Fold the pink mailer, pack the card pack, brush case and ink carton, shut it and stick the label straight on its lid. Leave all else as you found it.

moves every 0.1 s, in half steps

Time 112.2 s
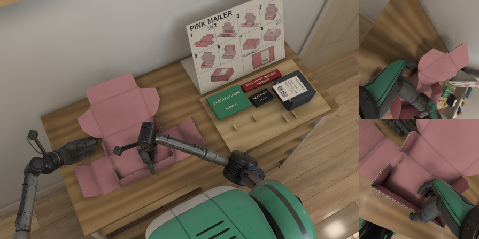C564 R476793349523585452462553576059t516507625i521579625m504582623r488583622l472585609e553767339 L429778367592504539523413456096t515519619i521387620m504386621r488386617l472389597e404740253

L549500519507500504500
L538492502519500510500
L526492482530500516500
L519490474534502518500
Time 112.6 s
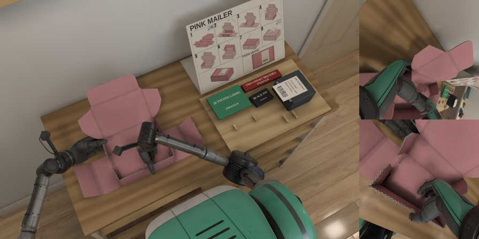C564 R476793349523585452462553576059t516507625i521579625m504582623r488583622l472585609e553767339 L437777367592506540528421446096t515519619i521386620m504386621r488386617l472389597e403740250

L517494473534502518500
L517498473535500519500
L520502472535500519500
L520506472534502518500i501502501
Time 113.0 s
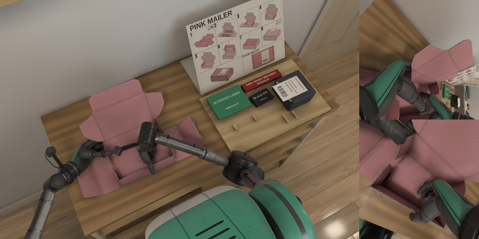C564 R476793349523585452462553576059t516507625i521579625m504582623r488583622l472585609e553767339 L440776361591508542538440429096t515519619i520386619m504386621r488386617l472389597e403742240

L518510471534502516500
L520514472534502516500
L520518472534502518500
L518520475534502518500i500502501
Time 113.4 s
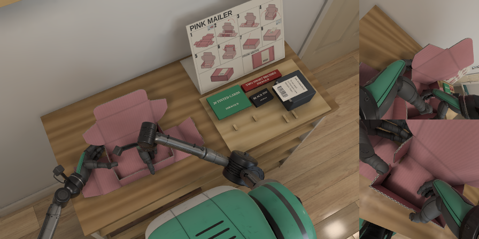C564 R476793349523585452462553576059t516507625i521579625m504582623r488583622l472585609e553767339 L444778355590508543543464417096t515519619i521386620m504386621r488386617l472389597e406749231

L516524474534502518500
L515526476535502519500i500503501
L512530477530500516500e554560472
L508534484519500508500e542544481
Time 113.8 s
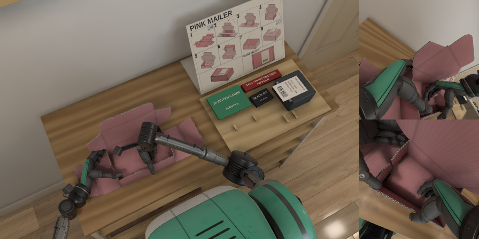C564 R476793349523585452462553576059t516507625i521579625m504582623r488583622l472585609e553767339 L446782350589509545546490412096t515519619i522387620m504386621r488386617l472389597e416761224

L505528491508500502500e527526492
L504518497e515514497
Lt495501499e506506497
Lt493502499i499502501
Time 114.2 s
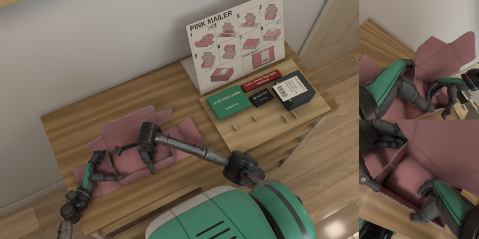C564 R476793349523585452462553576059t516507625i521579625m504582623r488583622l472585609e553766339 L447785348589509545546494411096t521518619i522387620m504386621r488385617l472389597e419764223

Lt491502499
Lt490503499
L503510499t489503498i498502501
L503514499t488503498
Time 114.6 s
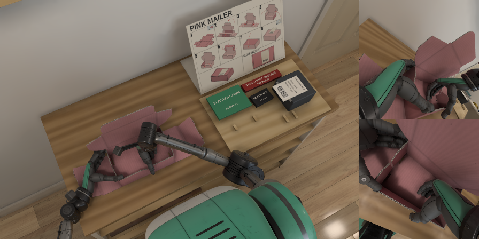C564 R476793349523585452462553576059t516507625i521579625m504582623r488583622l472585609e553767339 L447785348589508545546493411096t521518620i521386620m504386621r488385617l472389597e419764223

L504516500t487503498i498503502r499501501
L504518500t486503498
L506518501t484503497r499502501
L506518501t483504497
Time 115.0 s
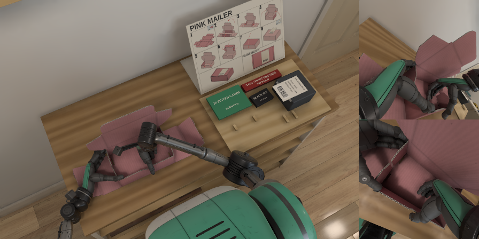C564 R476793349523585452462553576059t516507625i521579625m504582623r488583622l472585609e553767339 L446785349589508546546492412096t523519619i521386620m504386621r487386618l472389597e419764223

L507518499t481503497i499504501
Lt481503497i499504501
L507516499t478503496i499504501
Lt476503496r500501500
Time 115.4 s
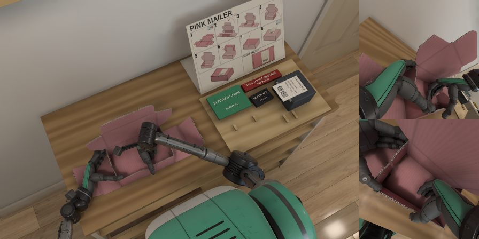C564 R476793349523585452462553576059t516507625i521579625m504582623r488583622l472585609e553767339 L447785349589508545546492412096t523519619i521387620m504386621r487386618l472389597e419764223

hold
Lt477503496
R504514497493500496500t499507500i500504501m500506502r500502500l500501500 Lt476503495
R503504499498500499500t499497501i500511502m500511502r500510501l500508498e504496505 L507520499t474503495
R501494498500500500500t499486500i500521501m500519502r500518501l500513496e507490513 Lt475503495
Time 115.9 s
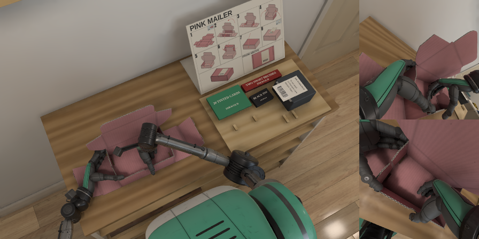C564 R476792349522585453462552577064t515504625i521581626m504585625r488587622l472590608e554766339 L447786349589508546546491412096t523522619i521387620m504386621r487386617l472389597e419764224

R500488500t499482498i500524499r500519500l500514494e503486515 Lt475502495
R501476503501496503500t500484497i500523497m500519499r500518498l500511495e508480523 Li499503501
R509454500510484507500t500492498i501520495m500518499r500514497e526466536 Lt476495498
R517430498520476513500t500498499m500510499r500506499e538452548 Lt477493499r499503501
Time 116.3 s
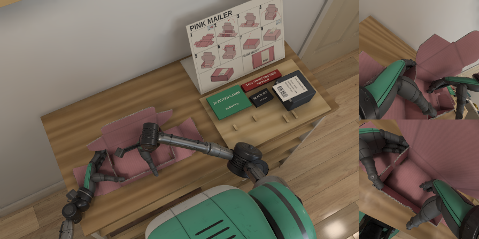C564 R477785349522589459455546577096t515487623i521608623m504609625r488609621l472604602e557762344 L447786349589508546546491412096t523527616i521387620m504386621r488385617l472389597e419764223

R522418493524474515500i500501499m500501500r500500501e543442550 L501518498t478492499
R522424493524472515500t500501500i500498501m500496500r500497501e545440547 Lt479491499r499503501
R522434498521472516500i500498501e547444539 Lt479492499
R522450505518470517500e554456526 Lt479492500
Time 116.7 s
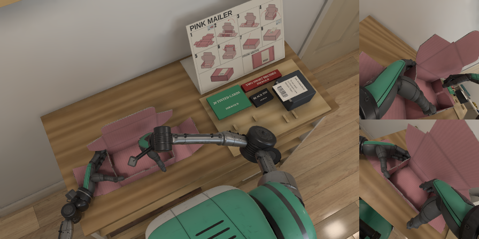C564 R481771349517596479437527572096t515488623i521606624m504607625r488607622l472604602e566751353 L447786349589508545545491411096t525522617i521387620m504386621r488385617l472389597e419764223

R525466513512466516500 Lt482495500i499502501r500502501l500501501
R528480520508464515500 L503518499t488492503i500503501m500502500r500501500l500505503
R529490522506464514500 Lt490486505i500506502m500504501r500502501
R531492523506464514500 Lt490483506i500508503m500505501
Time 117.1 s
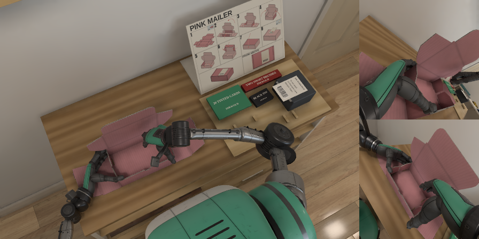C564 R487767352511599489418515555096t515488623i521606624m504607625r488607622l472604602e579747354 L447787349589508545545492411096t527518619i522388620m504387621r488386617l472394600e419765223

R529494522506462514500e565504485 L504516500t489482505i499508503
R529492522506462514500 L504516500
R528494524506464514500 L504518500t489492502i499505502m500503501l500500501
R530494525506464514500 L504518500t489496501i499504501m500502501
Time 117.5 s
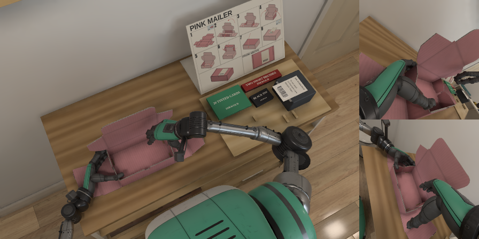C564 R492765357503600495405504532096t515488623i521606624m504607625r488607622l472604602e592747351 L447787349589509545546493411096t528511621i522390621m504389622r488387618l472393601e420765224

R530496525506464514500 L504520500t488500501i499502501m500501501l500501501
R530494525506462514500 Lt487502500i499501500m499500500
R530494525506462514500 Lt487503499i498500500r499500500
R530494525506462514500 Lt486503499m499500500
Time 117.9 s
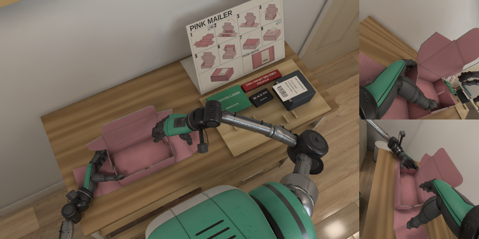C564 R498764362493600500400493506096t515488623i521606624m504607625r488607622l472604602e603744347 L447787349589509545546493411096t530514620i522388620m504388622r488386618l473394601e420765224

R530494525506464514500 L504518497t486503499i499500500
R530494525506464514500 L504518497
R529494527506464514500 Lt485502500m500499500
R527494526508462515500 Lt485501500i499501501
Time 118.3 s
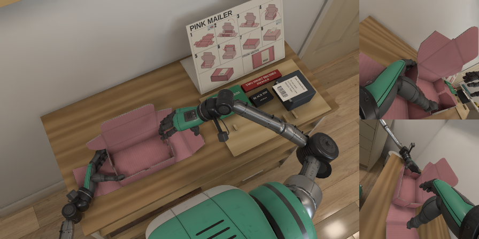C564 R504762367482598501403483481096t515488623i521606624m504607625r488607622l472604602e609743344 L447788349589509545546492412096t530518619i522387620m504387622r487386617l473394601e420765224

R527494526508462515500 L504518497t485500500m500501500
R528502528508466515500 Lm500501500
R525514534504472518500 Lt485500500
R521532541502482526500
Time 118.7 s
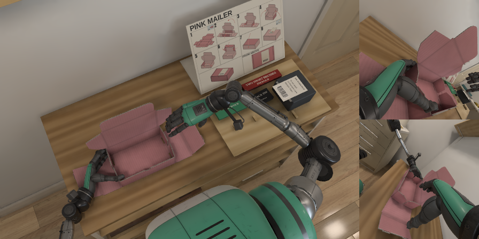C564 R509763373470595500413472459096t515488623i521606624m504607625r488607622l472604602e610744342 L447788349589509546546492412096t530519619i522385619m504387621r487386617l473394601e420765224

R519550549498494533500
R517570545496502532500
R510588532497504523500
R504582518498502512500 Lt485500500i499502501
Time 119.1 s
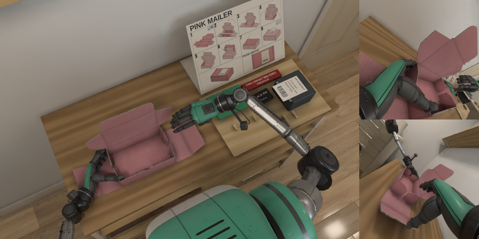C564 R511778380451587498420455460096t515488623i521606624m504607625r488607622l472604602e611751336 L447788349589509546546492412096t530519618i522385619m504387621r487386617l473394601e420765224

R501548507
hold
Lt485498501i499504501
Lt485496502m500502500
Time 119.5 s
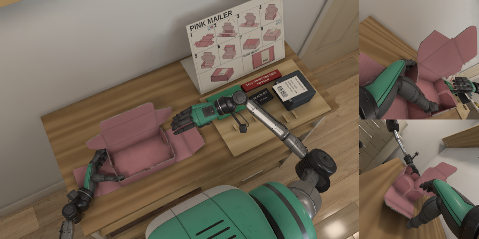C564 R512781381451587498420454460096t515488623i521606624m504607625r488607622l472604602e610754335 L447788349589509546546492412096t531519618i522385619m504387621r487386617l473394601e420765224

Lt485495503i499505502
Lt485492503i499506502
R498500504 Lt485491503i499507503m500503501
L504518497t485495502i499505502m500502501
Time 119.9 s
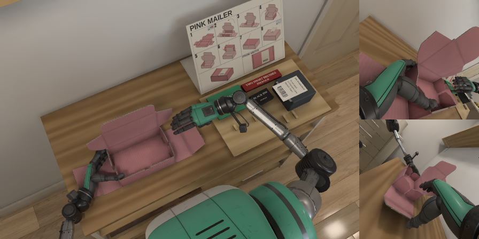C564 R511781381451587498420454460096t515488623i521606624m504607625r488607622l472604602e610754335 L447788349589509545546493412096t531513620i522388620m504388622r487386618l473394601e420765224

R498500504 Lt485499501
Lt485502500i499502501
Lt485502500i499501501m500501500
Lt484503499i499501500m499500500
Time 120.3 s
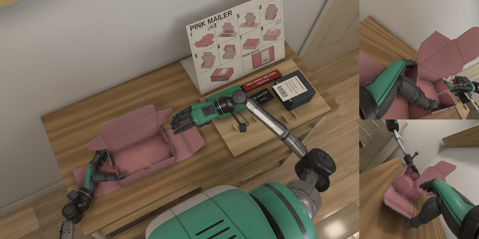C564 R511781381451587498420454460096t515488623i521606624m504607625r488607622l472604602e610754335 L447788349589509545546493412096t531516620i522387620m504388622r487386618l473395601e420765224

Li499501500
hold
Lt485501500
L502520496t485499501i499502501m500501500
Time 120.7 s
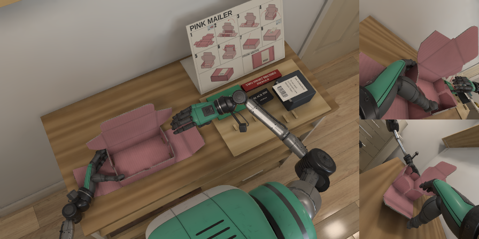C564 R511781381451587498420454460096t515488623i521606624m504607625r488607622l472604602e610754335 L447788349589509545546492412096t531518619i522386620m504387622r487386618l473395601e420765224

Lt485497501i499503501
hold
Lt484499501
Lt484498502i499503502
Lt485495503i499505503m500503501
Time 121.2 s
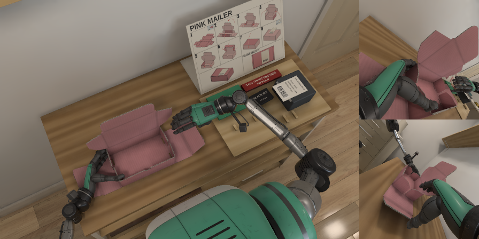C564 R511781381451587498420454460096t515488623i521606624m504607625r488607622l472604602e610754335 L447788349589509545546493412096t531517619i522386620m504387622r487386617l474394601e420765224

Lt484495502i499505502m500502501
Lt484498500i499504501
Lt484501500i499502501
Lt484502500m500500499
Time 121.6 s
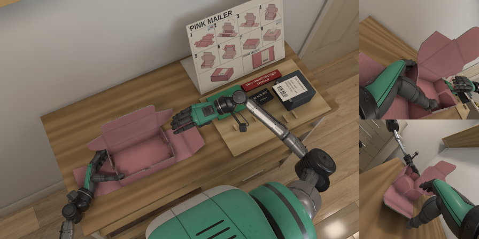C564 R511781381451587498420454460096t515488623i521606624m504607625r488607622l472604602e610754335 L447788349589509545546493412096t531514620i522387620m504388622r487386618l474395601e420765224

Lt484503500i500501501
hold
Lt484502499
Li499503501m500500501
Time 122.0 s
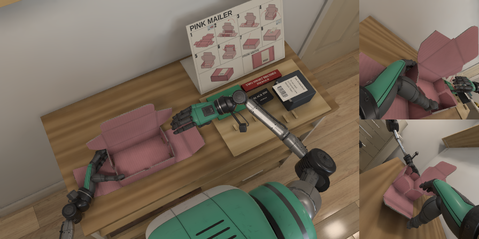C564 R511781381451587498420454460096t515488623i521606624m504607625r488607622l472604602e610754335 L447788349589509546546493412096t531518619i522385620m504387621r487386618l474395601e420765224

hold
hold
hold
Li499502501
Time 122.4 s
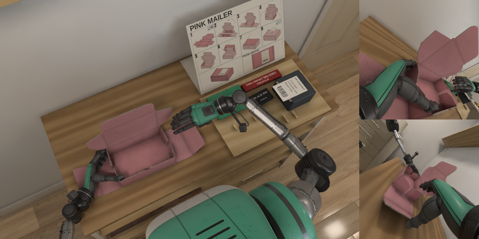C564 R511781381451587498420454460096t515488623i521606624m504607625r488607622l472604602e610754335 L447788349589509545546492412096t531518618i522386620m504387622r487386618l474395601e420765224

hold
hold
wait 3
Lt484501501
hold
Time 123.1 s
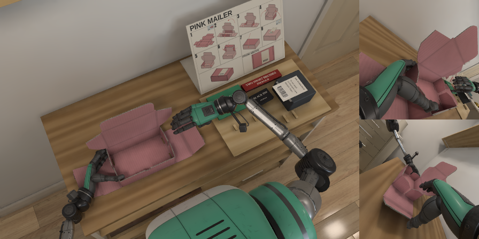C564 R511781381451587498420454460096t515488623i521606624m504607625r488607622l472604602e610754335 L447788349589509545546492412096t531520619i522385619m504387622r487386617l474395601e420765224

Lt488501500
Li499502501r500499500l498499499
Lt489501500i499501500m500499499r500499499l498497498
L502518496t489502499i499501499m500498498r500498499l499496498
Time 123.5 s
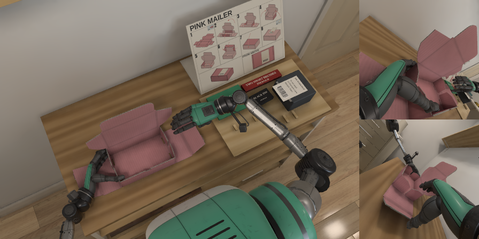C564 R511781381451587498420454460096t515488623i521606624m504607625r488607622l472604602e610754335 L447788349589510545546493412096t533521618i522384619m504386621r487385617l474394601e420765224

Li499501500l498495497
Lt485501500m500499499l498495497
Lt480500501l497496497
Lt478499501i499503501l497496497
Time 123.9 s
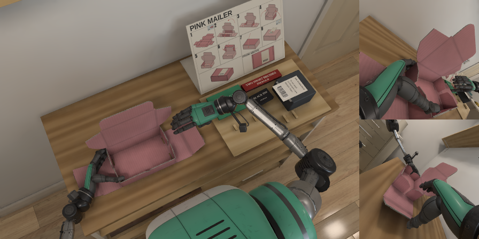C564 R511781381451587498420454460096t515488623i521606624m504607625r488607622l472604602e610754335 L447788349589510545546493411096t533523616i521382618m504384620r487384616l474389598e420765223

Lt475498501i499504501l496495496
L501518498t473498501i500505502l496495496
Lt469497500l496495496
Lt478497501i500502500r500502501l498500500
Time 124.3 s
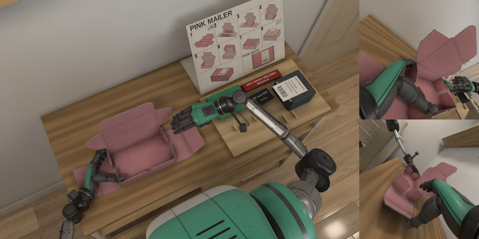C564 R512781381451587498420454460096t515488623i521606624m504607625r488607622l472604602e610754335 L448787349589509545546491412096t529523616i521384618m504384620r487383616l472385594e419765223

Lt484493503i500504501m500502500r500506503l499506504
Lt486488506i500506503m500504501r500503501l499506505
Lt486482507i500509504m500506502r500504501
Lt486481506i500510504r500504501
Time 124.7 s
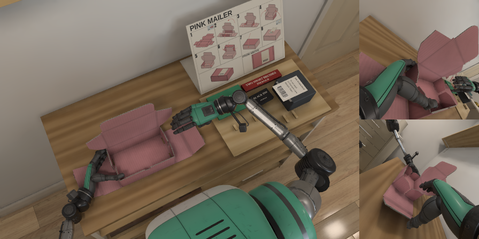C564 R511781381451587498420454460096t515488623i521606624m504607625r488607622l472604602e610754335 L447788349589510545546492411096t531513620i521388620m504388621r487387617l474390598e419765224

Lt486488504i500507503r500502501l498502502
Lt485495502i500503501r500501500
Lt484500501i500501501m500501501l498503502
Lt484502500r500499500l498503502
